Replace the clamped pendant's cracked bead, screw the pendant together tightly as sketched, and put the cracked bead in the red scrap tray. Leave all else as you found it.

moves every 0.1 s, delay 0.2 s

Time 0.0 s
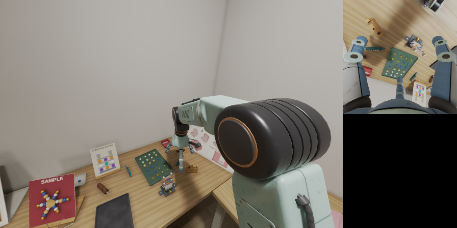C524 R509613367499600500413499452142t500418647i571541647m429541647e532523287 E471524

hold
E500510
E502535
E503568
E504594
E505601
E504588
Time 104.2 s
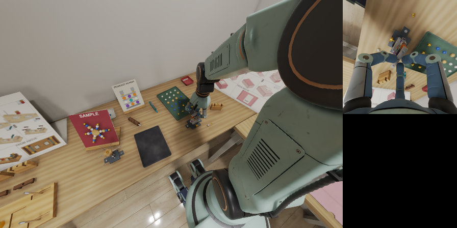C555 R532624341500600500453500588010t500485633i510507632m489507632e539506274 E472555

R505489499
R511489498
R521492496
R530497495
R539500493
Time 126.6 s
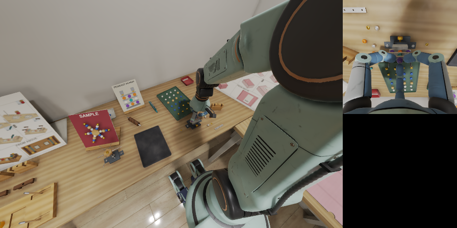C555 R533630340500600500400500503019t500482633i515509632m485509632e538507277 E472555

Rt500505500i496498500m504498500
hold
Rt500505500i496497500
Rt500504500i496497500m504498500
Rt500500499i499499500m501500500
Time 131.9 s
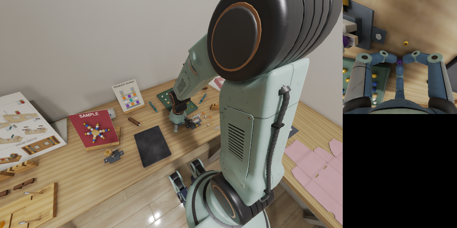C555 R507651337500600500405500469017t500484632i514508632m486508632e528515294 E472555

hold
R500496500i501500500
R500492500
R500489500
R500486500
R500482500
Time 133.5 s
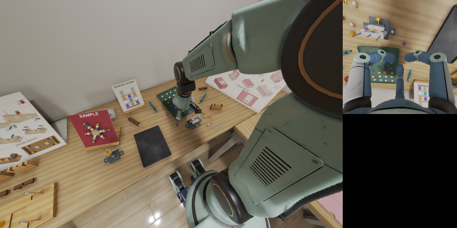C555 R515619338500600500400500502023t500480633i517510632m483510632e539506272 E472555

R526500504501545500500
R526500504500546500500
R524501504500544500500
R519505504500535499500
R513510503500523499500
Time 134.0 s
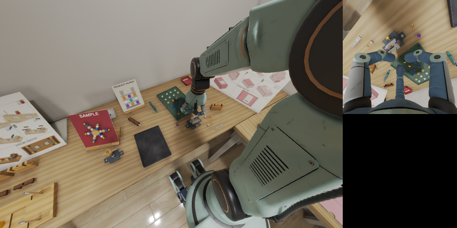C555 R528619341499600500435500576023t500480633i517510632m483510632e539505271 E472555

R507514501500511499500
R502516500
R500517500500500500500
R500516500
R500513500
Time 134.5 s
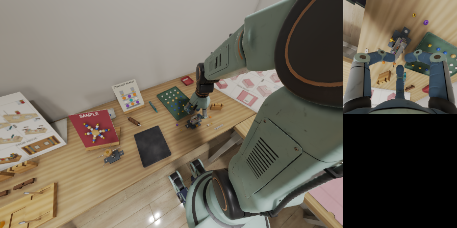C555 R532627341500600500453500588023t500480633i517510632m483510632e538507277 E472555

R500509499t500506500i496498500m504497500
R500505500
Ri496498500
Rt500504500i496498500m504498500
Rt500499500i496498500m504498500
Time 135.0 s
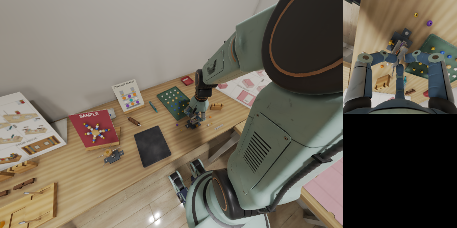C555 R532631341500600500453500588015t500485633i514508632m486508632e538507280 E472555

Ri496497500m499500500
Ri496497500m499500500
Ri498498500
Rt500502499i499499499m503498499
Ri500499498
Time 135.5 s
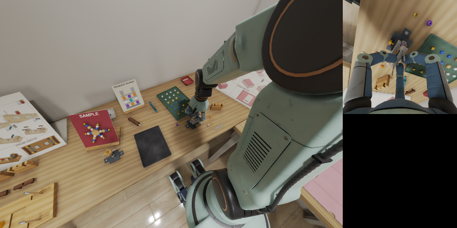C555 R532631341500600500453500588012t500484633i510507633m487508633e538507280 E472555

hold
hold
Ri500498499
hold
R500498500
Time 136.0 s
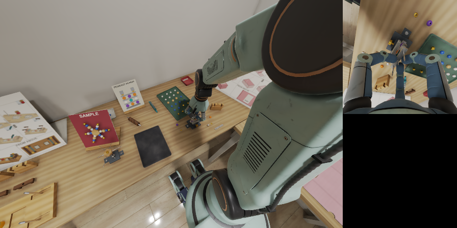C555 R532631341500600500453500588010t500485632i510507632m490507632e538507280 E472555

R500494500
R500492500
R500491500
R500491500
R500490499
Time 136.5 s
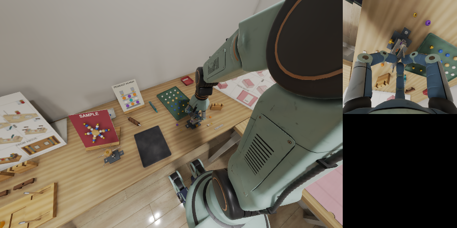C555 R532628341500600500453500588010t500485633i510506632m490506632e538507277 E472555

R500490500
R500491500
R500491500
R500490500
R498489498
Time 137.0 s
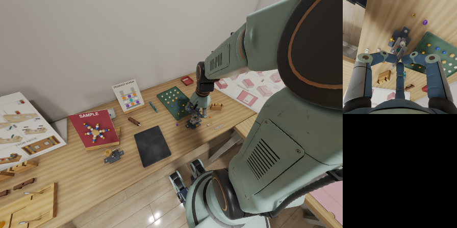C555 R532623341500600500453500588010t500485633i510506632m490506632e539506274 E472555

R493489496
R486491492
R479495487
R472498482
R465499478
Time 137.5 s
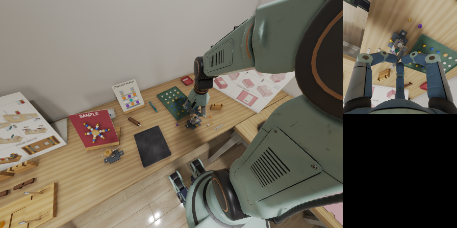C555 R526618338500600500453500588010t500485633i510506632m490506632e540505268 E472555

R462500476
R461501475
R464508478500500501500
R471519482
R481530488
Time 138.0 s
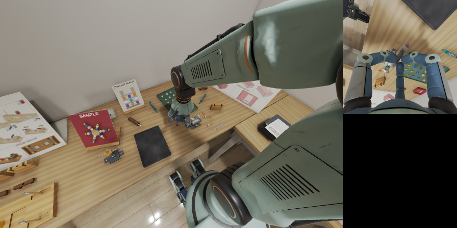C555 R507619325501600500453500588010t500485633i510506632m490506632e542504265 E472555

R491538494
R498540498
R500537500
R500532500
R500525500
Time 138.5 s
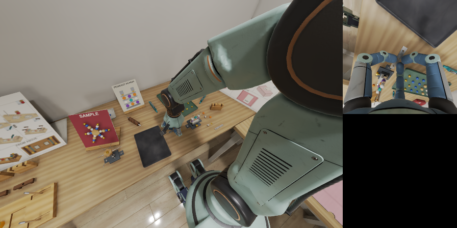C555 R502638322500600500453501588010t500485633i510506632m490506632e534508278 E472555

R500519499
R500513499
R500510500
R500509500
R500507500
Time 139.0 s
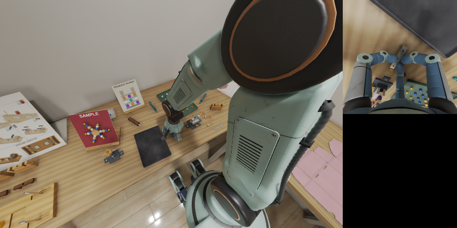C555 R502648322500600500453500588010t500485633i510506632m490506632e529511286 E472555

hold
hold
hold
Rt500501500i500499500
Rt500500499i499500500m500499500
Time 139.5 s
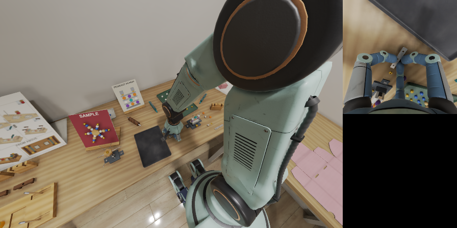C555 R502650322500600500453500588010t500485633i510506632m490506632e528512287 E472555

Rt500498500i502501500m498501500
Rt500495500i504502500m496502500
Rt500495500i507504500m494504500
Rt500497500m494503500
hold
hold
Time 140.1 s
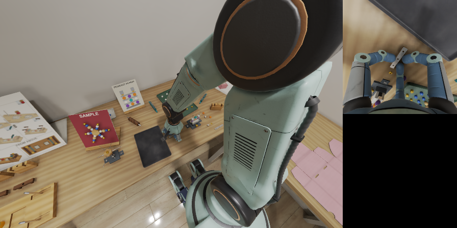C555 R502650322500600500453500588019t500480633i514509632m486509632e528512287 E472555

hold
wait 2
R500497500
R500493500
R500491500
R500489500
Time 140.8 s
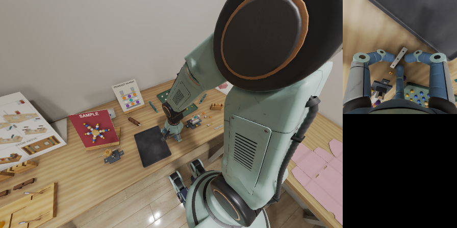C555 R502649322500600500453500588024t500479633i517510632m483510632e529511286 E472555

R500483500
R500476500t500501500i500499500
R500468500t500503499i497498499m503498499
R501462501t500501500i501500500m500500501
R504459503t500503498i496498498m504498498
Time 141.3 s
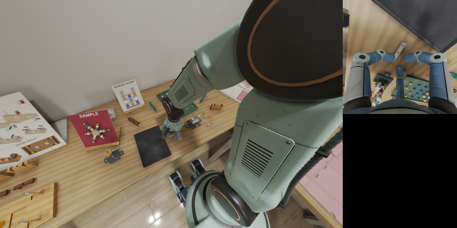C555 R502639322500600500453500588023t500480633i517510632m483510632e535507277 E472555

R509461506500499500500t500499501i501500501m500500501
R521471513500492500500t500502499i497498499m503498498
R531484519500484499500t500505498i494496497m506496497
R536493522500480499500t500500501i501500501m499500501
R537498522500479499500
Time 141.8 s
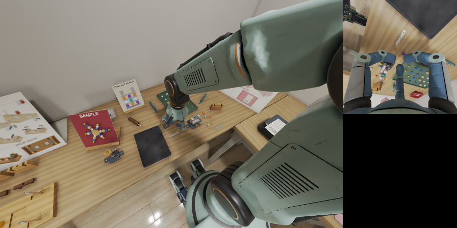C555 R508620326499600500446499584018t500482632i514508631m486508631e542504265 E472555

R534501519500480499500t500497502
R527502516500481499500
R520506512500484499500
R513511508500489499500
R507514504
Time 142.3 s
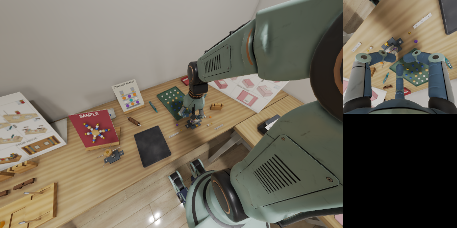C555 R525619336499600500419499559020t500482633i516509632m484509633e540505268 E472555

R502516501
R500516500500499500500
R500516500
R500516500
R500515500
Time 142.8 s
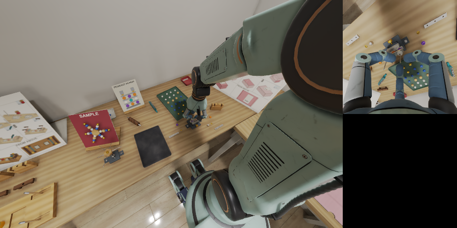C555 R528628338500600500415500552020t500482633i516509632m484509633e538506275 E472555

R500512500
R500509500t500506500i496498500m505498500
R500505500
Ri496498500m505498500
Rt500505500i496498500m505497500
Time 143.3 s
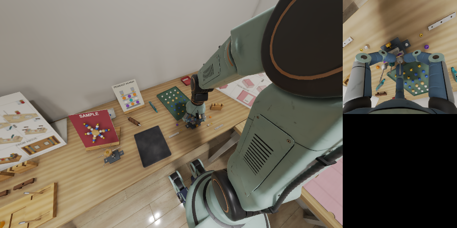C555 R528634338500600500415500552016t500485633i514508633m486508633e537507280 E472555

Rt500502498i497498498m503498498
Rt500506495i490495493m509494492
Rt500510491i485491487m515491486
Rt500512491i483491486m516491486
Rt500511492i484491487
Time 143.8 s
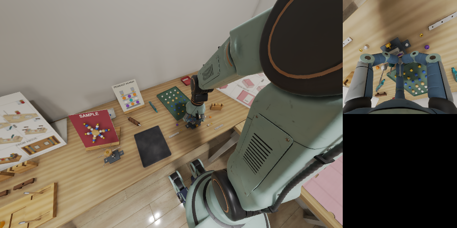C555 R528634338500600500415500553007t500489631i511506632m490505631e537507280 E472555

Rt500510493
hold
hold
R500495500
R500490500
R500488500
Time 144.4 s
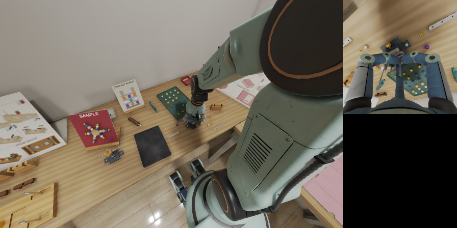C555 R528633338500600500415500553007t500489631i511506631m490505631e538507279 E472555

R500487499
R500486500
R500486500
R500486500
R500486500
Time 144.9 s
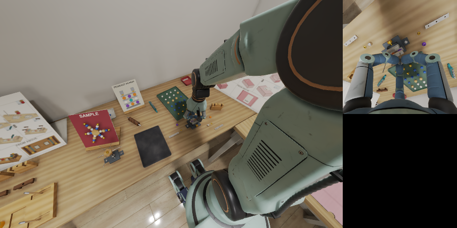C555 R528626338500600500415500553007t500489631i511506631m490505631e539506273 E472555

R500486500
R499487500m516493488
R492489499
R484491499
R475495498
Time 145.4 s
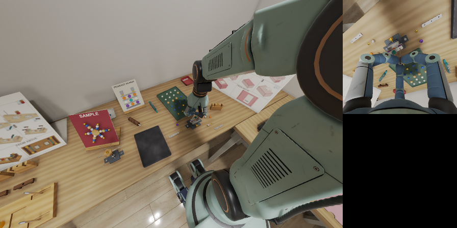C555 R527620338500600500415500552007t500489631i511506631m490505631e539505269 E472555

R467498497
R460500495
R457503495
R462513496
R470525497
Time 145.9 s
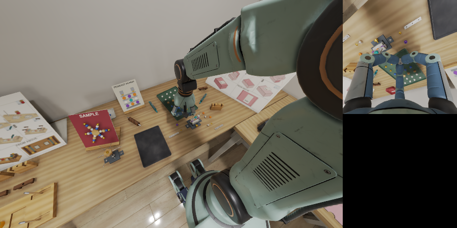C555 R508618335501600500415501552007t500489631i511506631m490505631e539505271 E472555

R483536498
R494541499
R499540499
R500537500
R500530500
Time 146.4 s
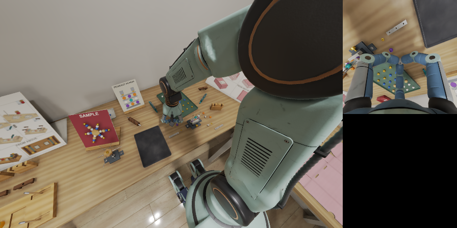C555 R499636334500600499415501553007t500489631i511506631m490505631e531510284 E472555

R500522500
R501517499
R501512500
R500510500
R500508500
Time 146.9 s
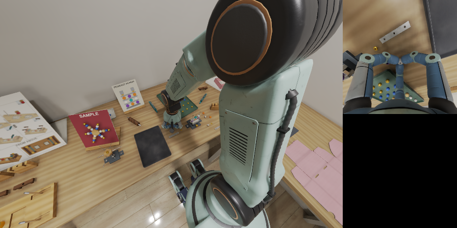C555 R500648334500600500415500553007t500489631i511506631m490505631e526514292 E472555

hold
R500501500
hold
hold
Rt500505497i491495494m509497495
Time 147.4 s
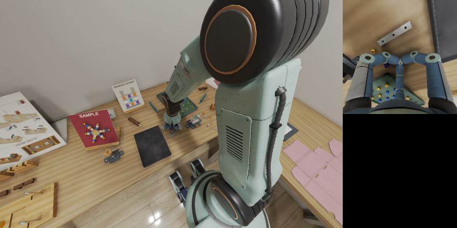C555 R500650334500600500415500553007t500489631i511506631m490505631e525515294 E472555

Rt500501500i499500500m501500500
Rt500498500i502501500m498501500
Rt500496500i503502500m497502500
Rt500496499
Ri502501500m498501500
Rt500498500m498501500
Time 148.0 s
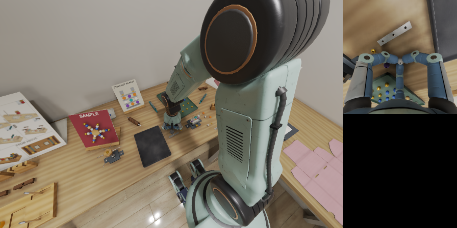C555 R500650334500600500415500553013t500486631i513507632m488507632e525515294 E472555

Rt500498501
Ri501501501m498501501
hold
Rt500499501
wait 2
R500496500
R500492500
R500489500
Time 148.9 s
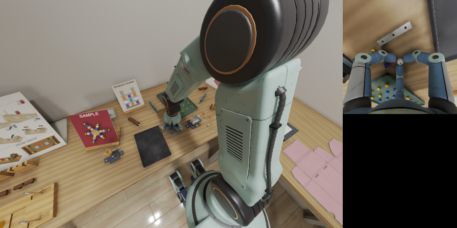C555 R500650334500600500415500553019t500482633i515509632m485508632e526515293 E472555

R500487500
R500482500
R500477500
R500470500
R501464500
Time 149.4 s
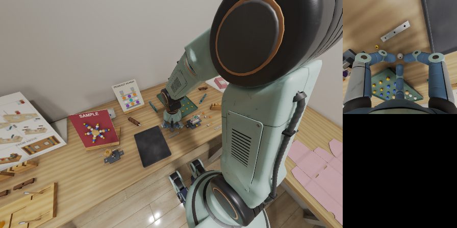C555 R500644334500600500415500553019t500482633i515509633m485509633e528512289 E472555

R504460501
R509461502500499500500
R521470506500489500500
R534480508500477499500
R543491510500471499500
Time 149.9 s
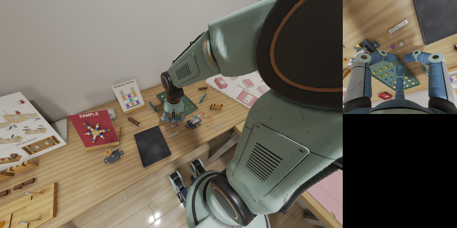C555 R501625335499600500415499552019t500482633i515509633m485509633e536507276 E472555

R546497510500468499500
R544500510499467499500
R540501509500467499500
R534501508500467499500
R528501506500469499500
